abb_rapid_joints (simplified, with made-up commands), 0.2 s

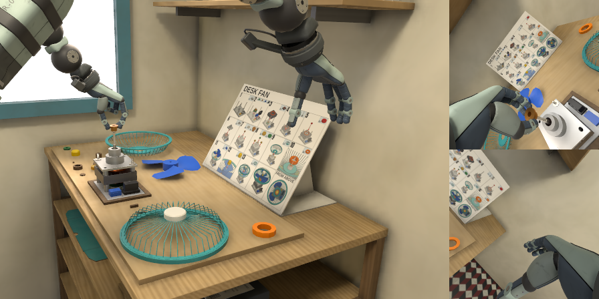R joints 144 -10 -35 79 -40 -25 18, 620 -262 312, 0 0 -100, 100 0 0, 81, tips 13 -10 103, 18 89 104, 3 90 105, -11 90 102. L joints 160 0 -29 134 -25 9 -20, 441 295 189, 4 -1 -100, -100 0 -4, 16, tips 13 -24 104, 20 -54 105, 5 -52 105, -9 -36 46. Torso joints 702. Base. Camera 122 -782 469, 50 81 -30, 86 -52 4
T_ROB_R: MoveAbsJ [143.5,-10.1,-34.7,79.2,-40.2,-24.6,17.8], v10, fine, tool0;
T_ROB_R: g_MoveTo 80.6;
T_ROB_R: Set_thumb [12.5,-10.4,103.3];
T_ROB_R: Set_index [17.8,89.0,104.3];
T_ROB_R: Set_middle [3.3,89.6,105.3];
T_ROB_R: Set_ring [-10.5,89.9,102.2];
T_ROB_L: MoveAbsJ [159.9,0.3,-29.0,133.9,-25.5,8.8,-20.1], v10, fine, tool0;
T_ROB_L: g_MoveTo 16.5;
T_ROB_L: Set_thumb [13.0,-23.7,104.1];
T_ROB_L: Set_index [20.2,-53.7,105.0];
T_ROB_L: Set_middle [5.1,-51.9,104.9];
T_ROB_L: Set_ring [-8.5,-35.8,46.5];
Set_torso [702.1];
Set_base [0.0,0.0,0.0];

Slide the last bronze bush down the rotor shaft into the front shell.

T_ROB_L: MoveAbsJ [159.3,0.6,-29.0,134.0,-25.5,9.6,-20.4], v30, fine, tool0;
T_ROB_L: g_MoveTo 1.8;
T_ROB_L: Set_thumb [13.5,-31.6,102.0];
T_ROB_L: Set_index [19.2,-49.9,103.8];
T_ROB_L: Set_middle [5.0,-49.0,103.7];
T_ROB_L: Set_ring [-8.5,-35.4,46.8];
Set_base [-0.1,-0.1,0.0];
